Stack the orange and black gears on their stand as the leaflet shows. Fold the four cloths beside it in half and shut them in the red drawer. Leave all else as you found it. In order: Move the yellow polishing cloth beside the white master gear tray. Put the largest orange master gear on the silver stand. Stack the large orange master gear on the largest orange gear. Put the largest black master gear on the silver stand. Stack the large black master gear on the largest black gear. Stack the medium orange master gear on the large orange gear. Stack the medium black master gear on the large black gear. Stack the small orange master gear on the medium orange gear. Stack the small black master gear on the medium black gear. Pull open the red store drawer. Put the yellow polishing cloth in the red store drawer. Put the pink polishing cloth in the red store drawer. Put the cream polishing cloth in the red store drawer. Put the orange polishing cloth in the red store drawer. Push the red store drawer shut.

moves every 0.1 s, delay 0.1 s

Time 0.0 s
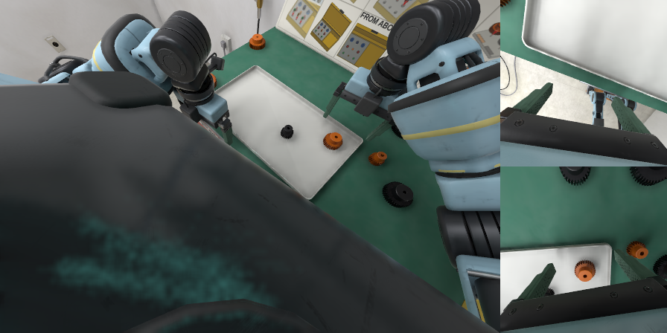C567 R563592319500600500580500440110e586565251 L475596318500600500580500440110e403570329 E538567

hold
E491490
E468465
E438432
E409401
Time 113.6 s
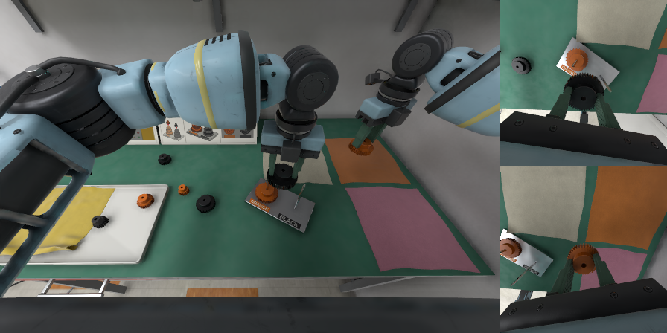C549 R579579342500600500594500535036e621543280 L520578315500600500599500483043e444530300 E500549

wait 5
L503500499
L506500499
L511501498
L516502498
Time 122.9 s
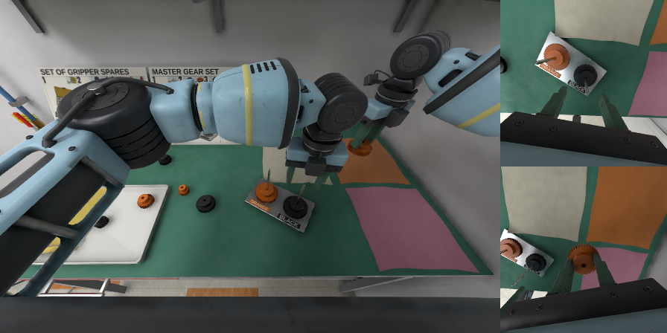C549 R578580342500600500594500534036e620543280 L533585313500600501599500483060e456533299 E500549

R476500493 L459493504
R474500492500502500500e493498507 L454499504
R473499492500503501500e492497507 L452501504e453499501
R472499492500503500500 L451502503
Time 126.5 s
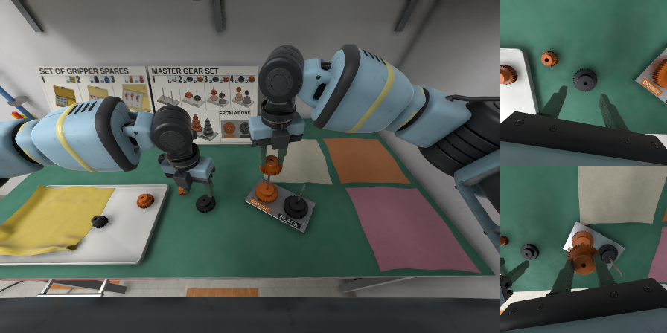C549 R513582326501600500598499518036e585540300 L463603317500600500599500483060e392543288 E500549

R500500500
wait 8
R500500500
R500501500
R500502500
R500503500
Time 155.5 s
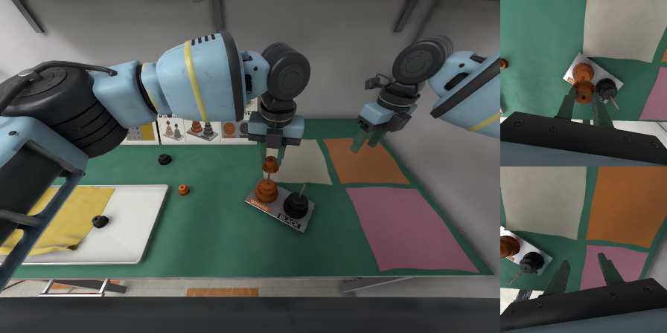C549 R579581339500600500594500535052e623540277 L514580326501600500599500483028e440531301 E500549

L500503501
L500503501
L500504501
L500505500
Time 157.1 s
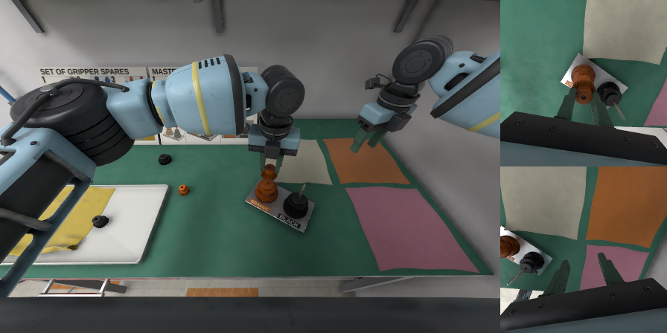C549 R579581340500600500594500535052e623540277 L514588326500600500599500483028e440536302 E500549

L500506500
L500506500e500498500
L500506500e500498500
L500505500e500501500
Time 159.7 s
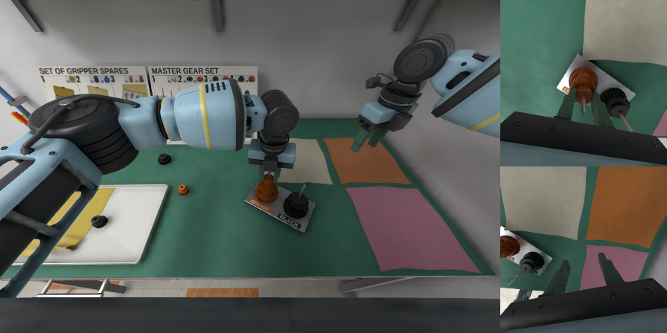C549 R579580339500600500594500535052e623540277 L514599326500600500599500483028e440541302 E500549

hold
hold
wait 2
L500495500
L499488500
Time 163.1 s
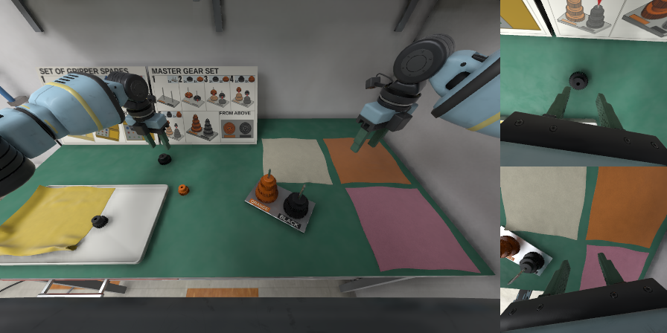C549 R579581339500600500594500535052e623540277 L417603366500600500598500482048e397545291 E500549

L493502503
hold
hold
hold
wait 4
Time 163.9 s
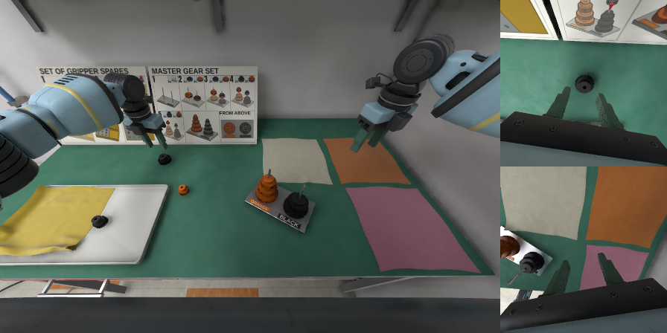C549 R579581339500600500594500535052e623540277 L414604367500600500598500482048e397546291 E500549

L500502500
L500505500
L500510499
L501513499
L501517498499499500500e502504501
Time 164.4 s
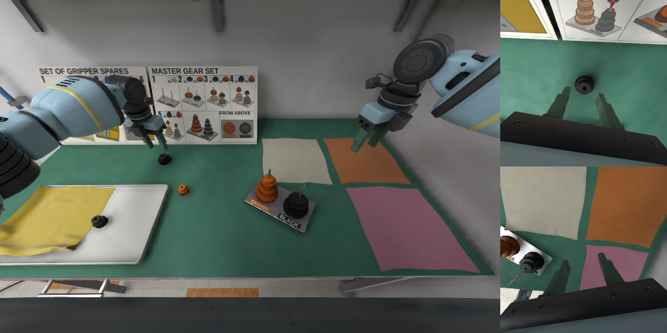C549 R579581339500600500594500535052e623540277 L414606367500600500598500482048e397547291 E500549

L501519498
L500518499
L500515499
L501511499
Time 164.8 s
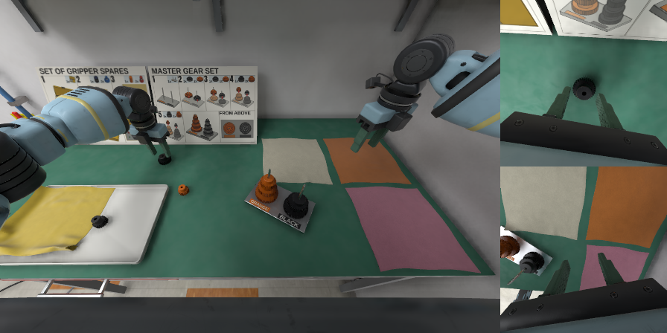C549 R579581339500600500594500535052e623540277 L414614366500600499599500483048e398550291 E500549

L501507499
hold
L500501500
hold
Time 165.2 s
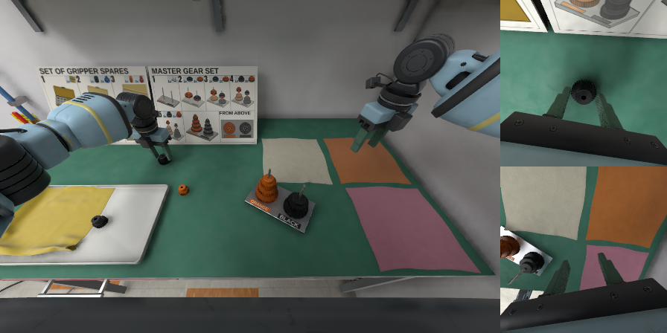C549 R579580339500600500594500535052e623540277 L415617366500600499599500483048e398551291 E500549

hold
L500500500500500500460
L500500500500500500460
L500500500500500500460
hold
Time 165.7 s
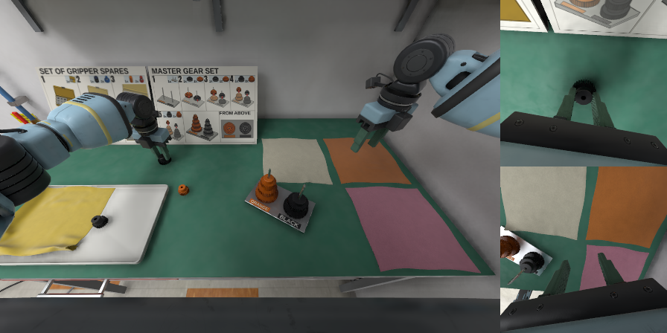C549 R579580339500600500594500535052e623540277 L415617366500600499599500483029e398551291 E500549

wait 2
L500494500
L500488500
L501479500
L504472498
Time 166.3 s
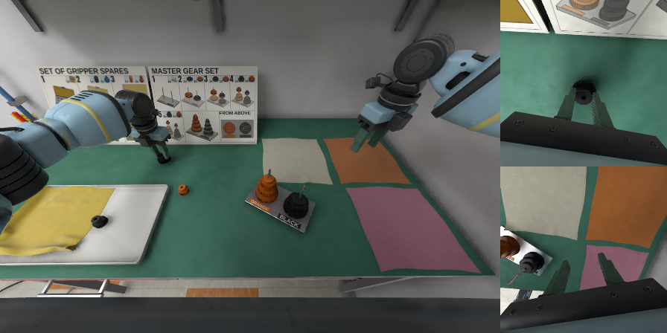C549 R579580339500600500594500535052e623540277 L415615366500600499599500483028e398550291 E500549

L511469495501500500500
L519471492
L528476488e497486499
L535481485e500487501
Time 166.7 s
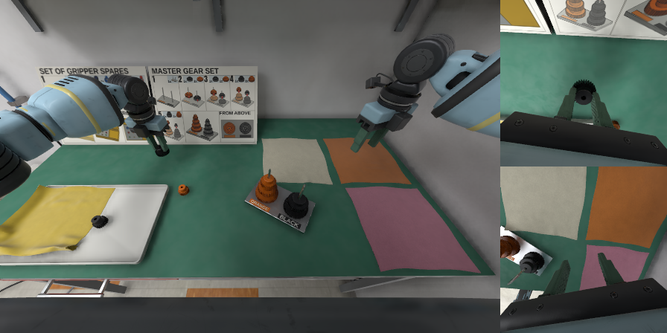C549 R579580339500600500594500535052e623540277 L419603364500600501599500483028e395545290 E500549

L539486482e501491501
L540487481e504493503
L541487481e506493503
L542487481
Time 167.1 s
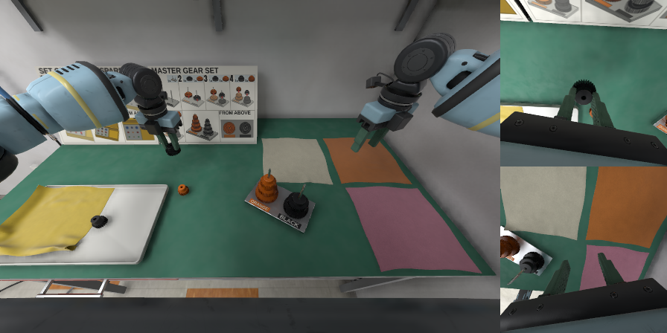C549 R579580339500600500594500535052e623540277 L435595357499600501599501483028e395540290 E500549

L542487482
L541487482
L541486482
L541487481e518491508
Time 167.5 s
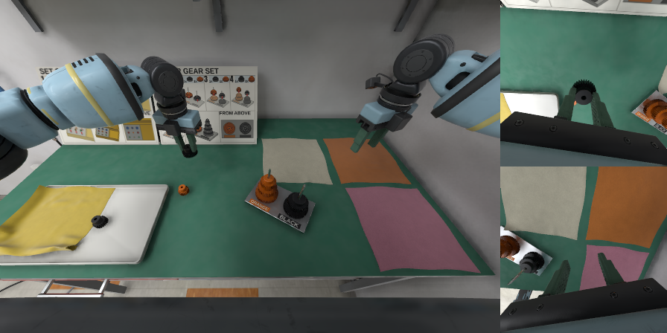C549 R579581339500600500594500535052e623540277 L453590349500600501599501483028e400538292 E500549

L541487482e520490508
L541487482e522490508
L541487482
L541487481
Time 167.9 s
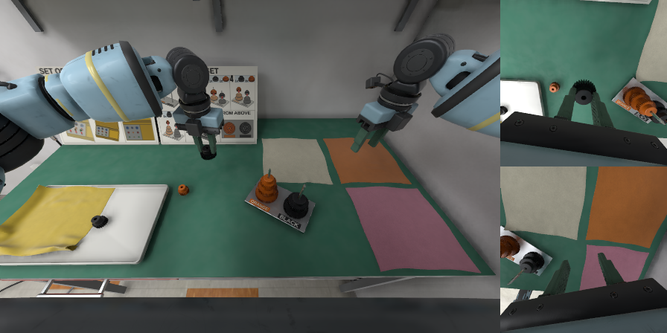C549 R579580339500600500594500535052e623540277 L471584341499600501599501483028e408534296 E500549

L541488481
L541490481
L541493481e529492505
L541494480
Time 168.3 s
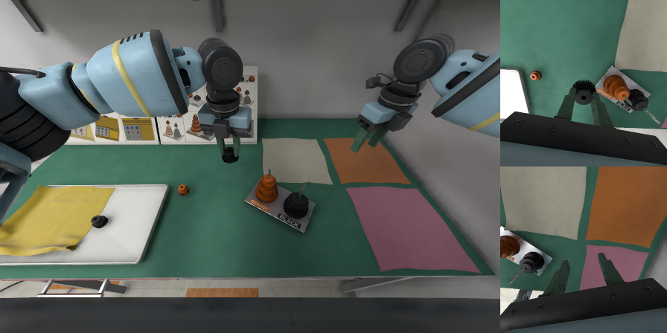C549 R579580339500600500594500535052e623540277 L488579333499600501599501483028e419531299 E500549

L542497479
L542499479
L542500479
L542500479
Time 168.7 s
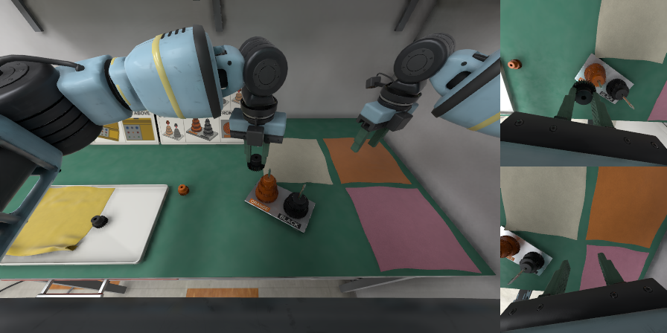C549 R579580339500600500594500535052e623540277 L507578324499600501599501483028e433529300 E500549

L542501480e536496497
L541501482
L537502486
L532504490
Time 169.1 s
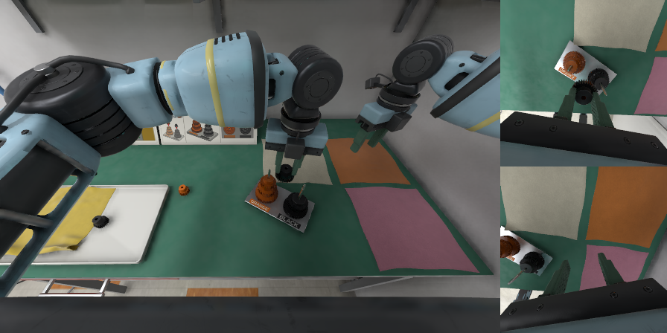C549 R579581340500600500594500535052e623540278 L525579316499600501599501483028e449529300 E500549

L523503495500500499500
L515502497
L507501499
hold
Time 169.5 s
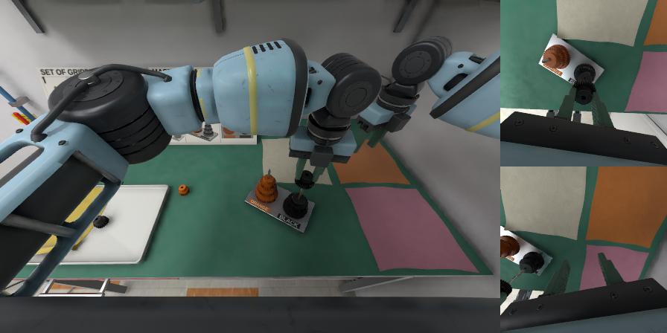C549 R579581340500600500594500535052e623541277 L535580313500600500599500483028e459531298 E500549

hold
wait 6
L500501500
hold
L500503500
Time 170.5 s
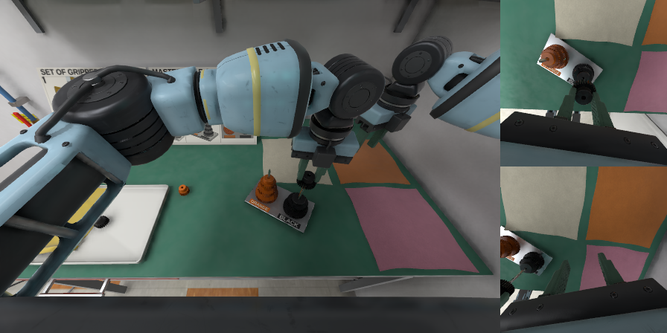C549 R579581340500600500594500535052e623540277 L536581313500600500599500483028e459531298 E500549

L500504500
L500505500
L500505500
L500505499
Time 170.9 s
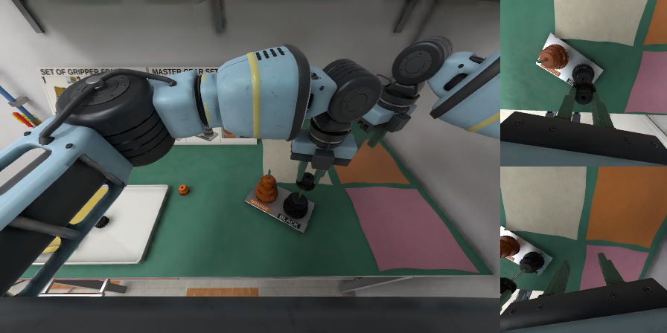C549 R579581340500600500594500535052e623540277 L536583313500600500599500483028e459532298 E500549

L500505499
L499505500
L499506500
L500506500
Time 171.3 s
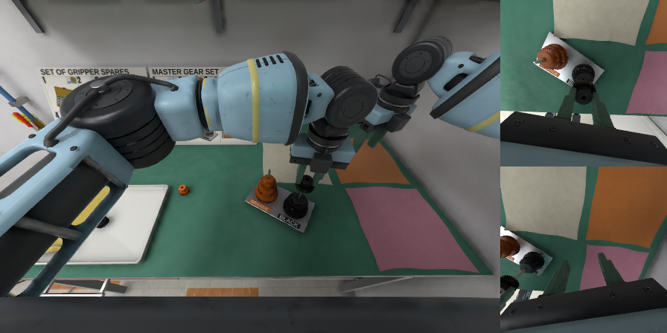C549 R579581340500600500594500535052e623540277 L535585313500600500599500483028e459533298 E500549

L500506500
L500505500
L500505501
L500506501
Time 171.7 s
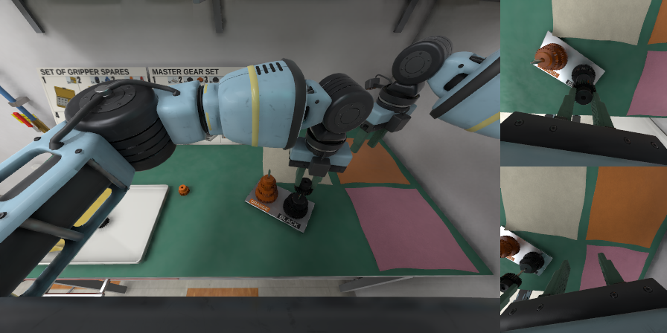C549 R579581340500600500594500535052e623540277 L535587313500600500599500483028e459534299 E500549

L500506500
L500505500e499498500
L500505500
L500505500
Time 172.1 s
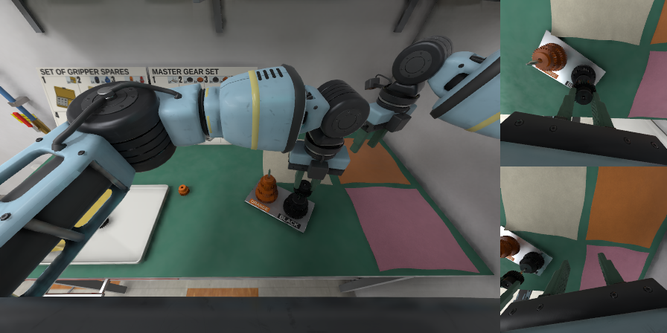C549 R579581339500600500594500535052e623540277 L535589313500600500599500483028e459535298 E500549

L500506501
L500506501
L500506501
L500505500
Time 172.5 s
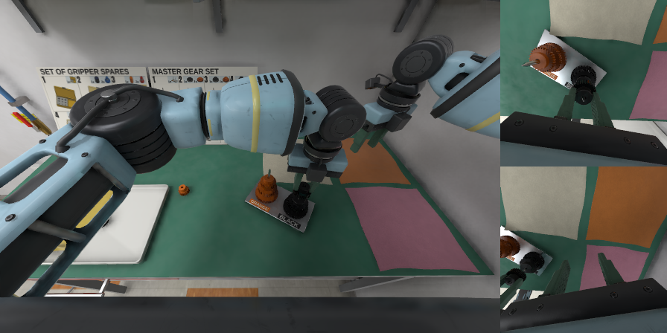C549 R579581339500600500594500535052e623540277 L535592313500600500599500483028e459536299 E500549

L500505500
L500506501
L500506501
L500506501
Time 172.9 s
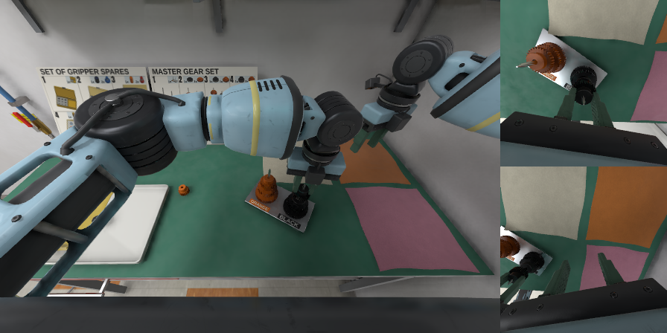C549 R579581339500600500594500535052e623540277 L535594313500600500599500483028e459537299 E500549

L500506501
L500506501
L500506501
L500506501
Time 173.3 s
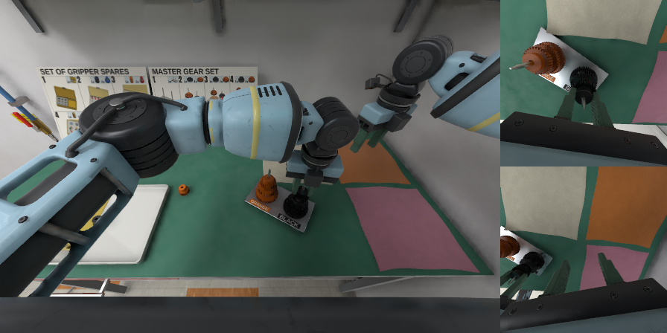C549 R579581339500600500594500535052e623540277 L535597313500600500599500483028e459539299 E500549

L500506501
L500505501
L500504501
L500503501
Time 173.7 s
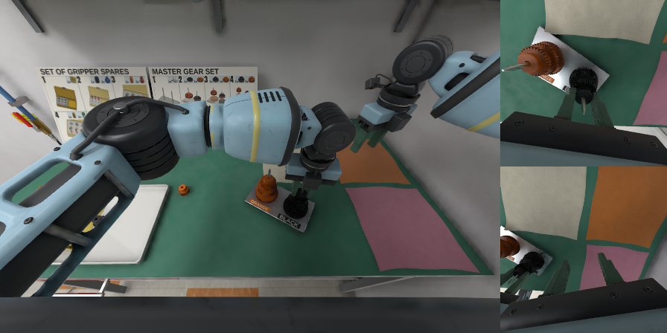C549 R579581339500600500594500535052e623540277 L535599313500600500599500483028e459540299 E500549

L500502501
hold
L500501501
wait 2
L500500501500500500516
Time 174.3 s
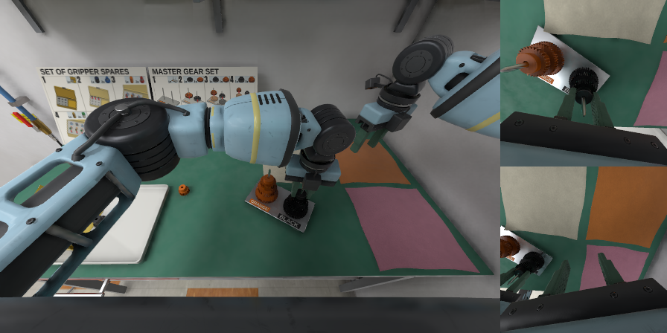C549 R579581340500600500594500535052e623540278 L535600313500600500599500483028e459541299 E500549

hold
hold
L501500499
hold
